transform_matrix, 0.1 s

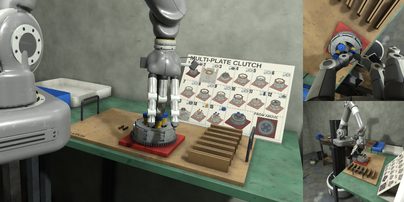R 478 8 132, 0 0 -100, -61 -79 0, 0, tips 0 -13 176, 30 106 171, 0 10 178, -30 95 176. Camera -70 -545 360, 66 71 -25, 74 -66 7
matrix: 0.791 -0.611 0.000 0.478 -0.611 -0.791 -0.001 0.008 0.000 0.001 -1.000 0.132; gripper: 0.000; thumb: 0.000 -0.013 0.176; index: 0.030 0.106 0.171; middle: 0.000 0.010 0.178; ring: -0.030 0.095 0.176

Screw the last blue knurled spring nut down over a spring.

matrix: 0.435 -0.900 -0.001 0.478 -0.900 -0.435 0.000 0.010 -0.001 0.001 -1.000 0.131; thumb: 0.000 -0.003 0.172; index: 0.030 0.107 0.170; middle: 0.000 -0.005 0.171
